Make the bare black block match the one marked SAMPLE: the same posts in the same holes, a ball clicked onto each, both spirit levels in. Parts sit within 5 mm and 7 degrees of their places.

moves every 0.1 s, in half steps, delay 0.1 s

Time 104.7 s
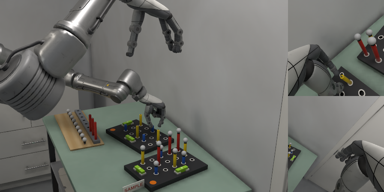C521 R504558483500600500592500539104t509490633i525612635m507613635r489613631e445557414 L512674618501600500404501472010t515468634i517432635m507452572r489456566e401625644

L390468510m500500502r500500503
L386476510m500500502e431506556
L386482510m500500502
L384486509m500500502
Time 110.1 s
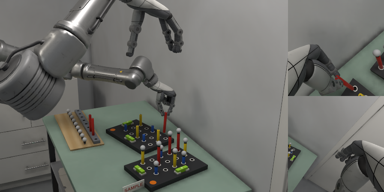C521 R504558483500600500592500539104t509490633i525612635m507613635r489613631e445557414 L523663624499600500404499472000t517461634i517438636m507451568r488453560e412615637

Lt500486495
Lt500486495
Lt500486495
Lt500486495
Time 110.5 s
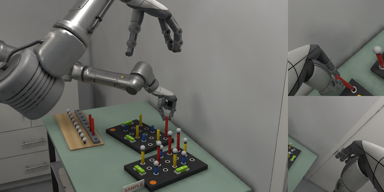C521 R504558484500600500592500539104t509490633i525612635m507613635r489613631e445557414 L524668625500600500404500472000t517461634i517438636m507451568r488453560e412616636

Lt500486495
L495500501t500486495
L495504501t500486495
L495508501t500486495
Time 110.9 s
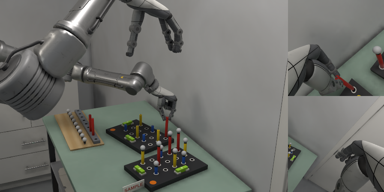C521 R504558483500600500592500539104t509490633i525612635m507613635r489613631e445557414 L524668624500600500404500472000t517461634i517438636m507451568r488453560e412617636

L496510500t500486495
L497508501t500486495
L497506501t500486495
L497506501t500486496
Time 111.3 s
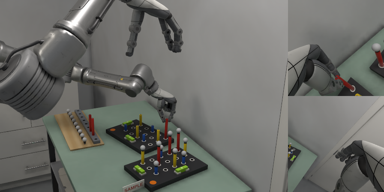C521 R504558483500600500592500539104t509490633i525612635m507613635r489613631e445557414 L524671625500600500404500472000t517461634i517438636m507451568r488453560e411618635

Lt500487496
Lt500486495i503515494
L495500501t500486495
Lt500486495
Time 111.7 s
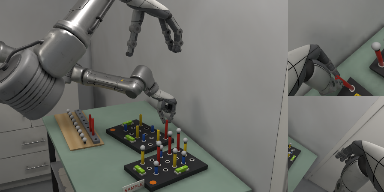C521 R504558483500600500592500539104t509490633i525612635m507613635r489613631e445557414 L524672625500600500404500472000t517461634i517438636m507451568r488453560e412618635

L495504501t500486496i502514495
L493506500t500486495
L493508500t500486495
L493508500t500486495
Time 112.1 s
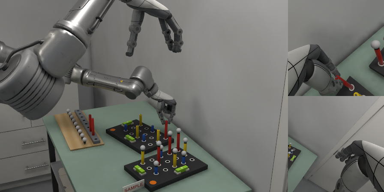C521 R504558483500600500592500539104t509490633i525612635m507613635r489613631e445557414 L524673625500600500404500472000t517461634i518438636m507451568r488453560e411619635

L496506500t500486496
Lt500486496
Lt500486496
Lt500486495
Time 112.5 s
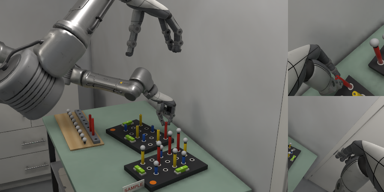C521 R504558483500600500592500539104t509490633i525612635m507613635r489613631e445557414 L523674624501600500404501472000t517461634i518438636m507451568r488453560e411620635

Lt500489496i501512496
Lt500496499i500504499
L495502501t500501500i501500500
Li501499500
L497500501t500501500
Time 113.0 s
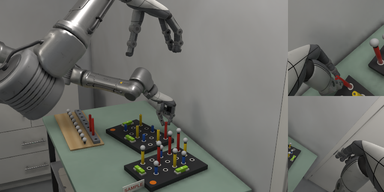C521 R504558483500600500592500539104t509490633i525612635m507613635r489613631e445557414 L523674624501600500404501472002t516462634i518438636m507451568r488453560e411620635

L497494501i500499500
L496490500t499502500i499497500
L495478501t499505500i498494500m500500502r500501503
L489466503i499496500m500503505r501503506
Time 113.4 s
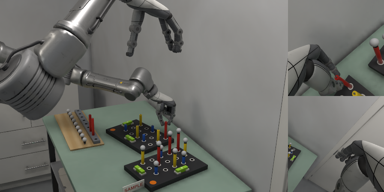C521 R504558483500600500592500539104t509490633i525612635m507613635r489613631e445557414 L523674625500600500404501472004t516463634i518436636m507451568r488453560e411620635

L467456508t499502500m500501506r501503507
L438456516m500503505r501502507
L415464521m499500507r500501505e443506571
L399472523499500502500i499500500
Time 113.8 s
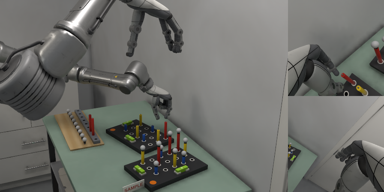C521 R504558483500600500592500539104t509490633i525612635m507613635r489613631e445557414 L517666626501600500404501472009t516467635i517431636m507453574r489456568e405620643

L394480524r500500502
L392486523m500499502
L395492522
L394494524e420504554
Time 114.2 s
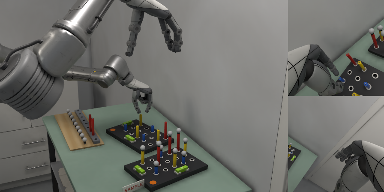C521 R504558484500600500592500539104t509490633i525612635m507613635r489613631e444557413 L496662631501600501404502472009t516467635i516431636m506453579r489457571e389623658

L391498525e418500550
L391498525e414500546
L391500525e412498540
L392504523e410494536
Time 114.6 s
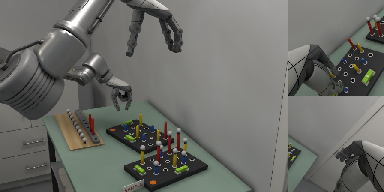C521 R504558483500600500592500539104t509490633i525612635m507613635r489613631e445558414 L476661635501600501404501472009t516467635i516431636m507453580r489457571e370624669

L394508524e405490533
L396510525
L403514520
L416516519
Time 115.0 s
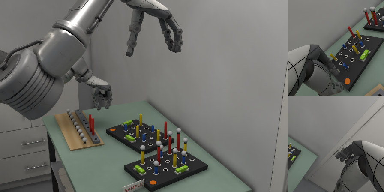C521 R504558484500600500592500539104t509490633i525612635m507613635r489613631e445558414 L451662640501600500404501472009t516467635i516431636m507453580r489457571e349622677

L443520512
L473520507
L489514503
hold
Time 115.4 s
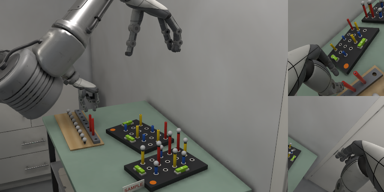C521 R504558484500600500592500539104t509490633i525612635m507613635r489613631e445558414 L439666643501600500404501472009t516467635i516431636m507453580r489457571e336621678

hold
hold
L497514501
L498530499
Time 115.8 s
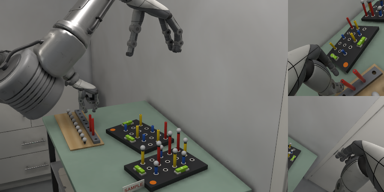C521 R504558484500600500592500539104t509490633i525612635m507613635r489613631e445558414 L439667643500600500404500472009t516467635i516431636m507453580r489457571e335622678

L498532499
L498524499
L497512501
hold
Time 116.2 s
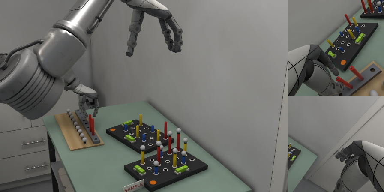C521 R504558484500600500592500539104t509490633i525612635m507613635r489613631e445558414 L439673643500600500404500472009t516467635i516431636m507453580r489457571e335625677

hold
hold
Lt500497500i500504500
Lt501494500i501507500
Li501507500
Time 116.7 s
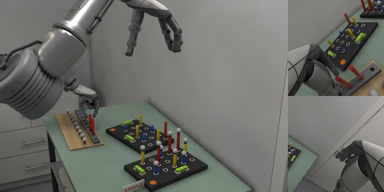C521 R504558484500600500592500539104t509490633i525612635m507613635r489613631e445558414 L439673643500600500404500472008t516467635i516432636m507453580r489457571e334625676

Lt501495500i501507500
Lt500498499i500504499
Lt500493498i501508497m500500499r500500499
Lt501487496i502513495m500500496r500500497
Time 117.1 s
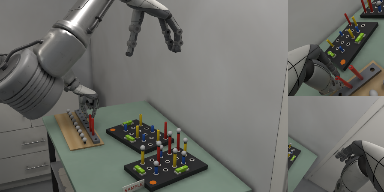C521 R504558484500600500592500539104t509490633i525612635m507613635r489613631e445558414 L439673643500600500404500472001t516463635i517438637m507453580r489457571e334625676

Lt502484494i503515494
L498496499t501484495m500500497r500500497
L498480499t502484495m500500497r500500497
L500462500t501485495m500500497r500500497
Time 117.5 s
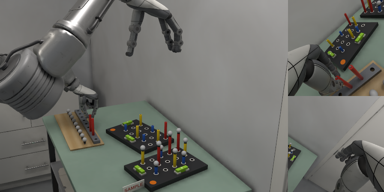C521 R504558484500600500592500539104t509490633i525612635m507613635r489613631e445558414 L439673643500600500404500472000t517462634i518439636m507453576r490456568e335625676

L504450500t502485495m500500497r500500497
L516450500t502485495m500500497r500499497e528472512
L547456500t502485495m500500497r500499497
L576466502
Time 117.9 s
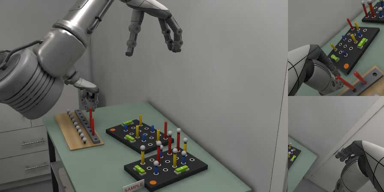C521 R504558484500600500592500539104t509490633i525612635m507613635r489613631e445558414 L441664643500600500404500472000t517461634i518439636m507453572r490456564e338621679

L598474501t502485495m500500497r500499498
L608480500
L610486500
L610492500t502485495m500499499r499499499
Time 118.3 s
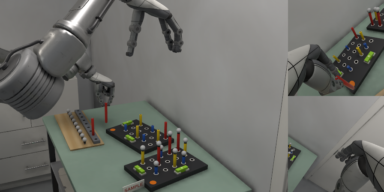C521 R504558484500600500592500539104t509490633i525612635m507613635r489613631e445558414 L460659643499600500404499472000t517461634i518439636m507453569r489455562e356620676

L609498501e598496462
L607508502e592496458
L595526502e577504455
L574540501
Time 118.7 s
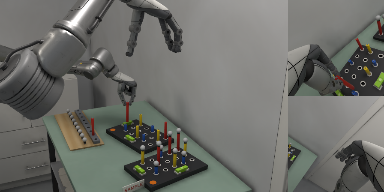C521 R504558484500600500592500539104t509490633i525612635m507613635r489613631e445557414 L484659643499600500404499472000t517461634i518439636m507452568r489454561e377619668

L539544501
L511536502
L496520502
L495506501
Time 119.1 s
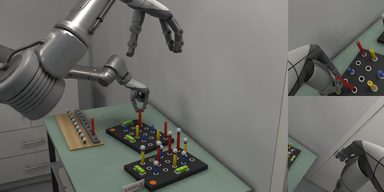C521 R504558483500600500592500539104t509490633i525612635m507613635r489613631e445557414 L495666643499600500404499472000t517461634i518439636m507452568r488454561e385622662

hold
hold
hold
hold
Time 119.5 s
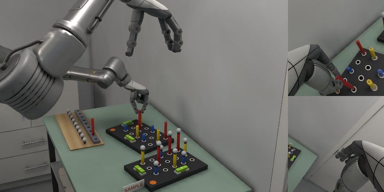C521 R504558483500600500592500539104t509490633i525612635m507613635r489613631e445558414 L495668643500600500404500472000t517461634i518439636m507452568r488454561e385623661

L496500502
L493504503
L493508503
L496510502
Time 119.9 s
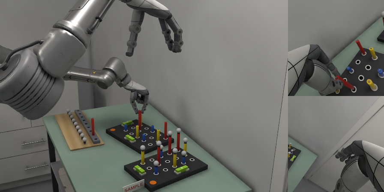C521 R504558483500600500592500539104t509490633i525612635m507613635r489613631e445558414 L495669643500600500404500472000t517461634i518439636m507452568r488454561e384623662

L497510501
L497508501
hold
L497500501
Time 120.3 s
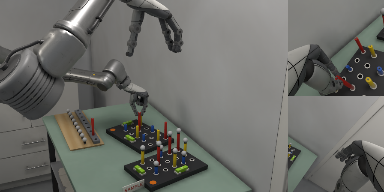C521 R504558483500600500592500539104t509490633i525612635m507613635r489613631e445558414 L495671644500600500404500472000t517461634i518439636m507452568r488454561e384624661

hold
L497500501
L497502501
L497506501
L495510501
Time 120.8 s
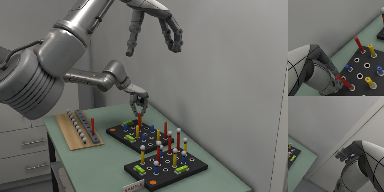C521 R504558483500600500592500539104t509490633i525612635m507613635r489613631e445558414 L495672644500600500404500472000t517461634i518439636m507452568r488454561e384625661

L495510501
L496506500
L497502501
hold
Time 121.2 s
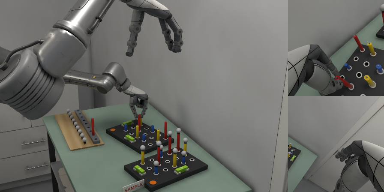C521 R504558483500600500592500539104t509490633i525612635m507613635r489613631e445558414 L494674644500600500404500472000t517461634i518439636m507452568r488454561e383626660

hold
L497500501t503488496i501511496
Lt501496499i500504499
Lt500501500i500499500
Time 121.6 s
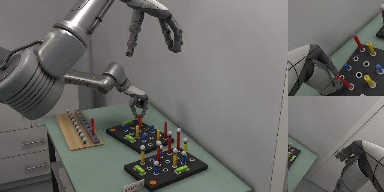C521 R504558483500600500592500539104t509490633i525612635m507613635r489613631e445558414 L494674644500600500404500472000t517461634i518439636m507452568r488454561e383626660

hold
L497498501t500501500
L497492501t500501500i500499500
L496478500t500503500i500497500
L488462500t499505499i499493499m500501503r500501503
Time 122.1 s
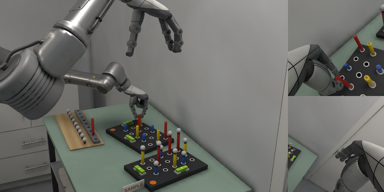C521 R504558484500600500592500539104t509490633i525612635m507613635r489613631e445558414 L494673644500600500404500472004t516464634i518437636m507452568r488454561e383626660

L465452495i499495500m500503505r501502506
L436448489t500501500i499497500m500501508r501503507
L413460485i499500500m500500505r500501506e447490538
L399472481m500500503r500500505e435494538
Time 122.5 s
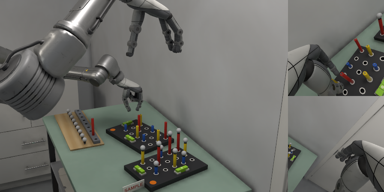C521 R504558483500600500592500539104t509490633i525612635m507613635r489613631e445558414 L485664642501600500404501472010t516468634i517431636m507454574r489457567e379623665

L393486479m500500502r500500503e429500532
L391492478m500500502e428504526
L393500479m500500502e427506523
L393508479m500500502e425506520
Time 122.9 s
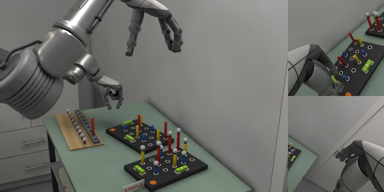C521 R504558483500600500592500539104t509490633i525612635m507613635r489613631e444557413 L463661637501600501404501472008t516467634i517431635m507454577r489457571e363623672

L403514483m500500502e431506514
L416520484m500499502e439508507
L445524490e460510501
L473524495e480510497
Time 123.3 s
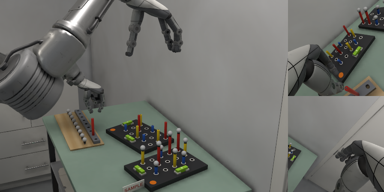C521 R504558484500600500592500539104t509490633i525612635m507613635r489613631e445558414 L446663634501600500404501472008t516467634i516431635m507454579r489457571e347625676

L489516498
hold
hold
hold
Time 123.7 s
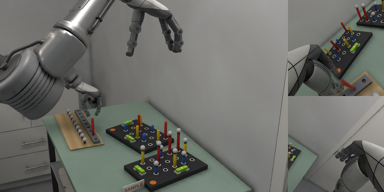C521 R504558484500600500592500539104t509490633i525612635m507613635r489613631e445558414 L443667633500600500404500472009t516467634i516431635m507453580r489457571e344626675

L497514501
L499532502
L499534502
L497524501
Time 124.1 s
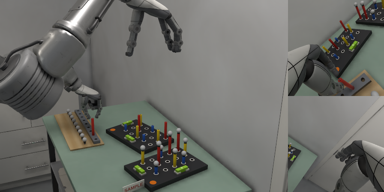C521 R504558484500600500592500539104t509490633i525612635m507613635r489613631e445558414 L443671633500600500404500472009t516467634i516431635m507453580r489457571e344628674

L497512501
hold
hold
hold
Lt500497500i500503500
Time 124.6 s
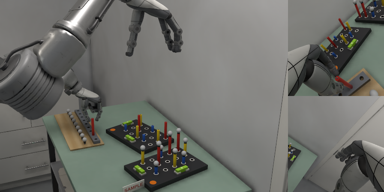C521 R504558484500600500592500539104t509490633i525612635m507613635r489613631e445558414 L443674633500600500404500472009t516467634i516431635m507453580r489457571e343630673

Lt501495500i501505500
hold
Lt501496500i501505500
Lt501496500i500505500
Lt500499500i500501500
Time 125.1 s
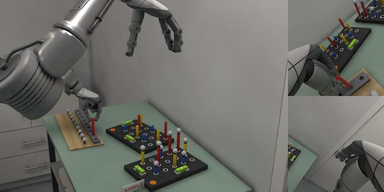C521 R504558484500600500592500539104t509490633i525612635m507613635r489613631e445558414 L443674633500600500404500472002t516463634i517436636m507453580r489457571e343630673

Lt501494498i501506498m500500499r500500499
Lt501489496i502511496m500500496r500500497
Lt501486495i502514495
Lt501487495i502513495m500500497r500500497
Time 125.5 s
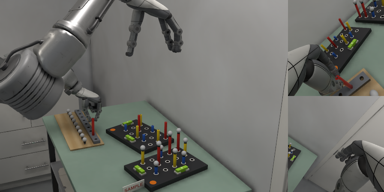C521 R504558484500600500592500539104t509490633i525612635m507613635r489613631e445558414 L443674633500600500404500472000t517462634i517437636m507453579r489457570e343630673

L498488499t501486496i502514495m500500497r500500497
L498468499t500491498i501510497m500500497r500500497
L509446501t500494498i501506498m500500497r500500497
L531428500t500494498m500500497r500499497
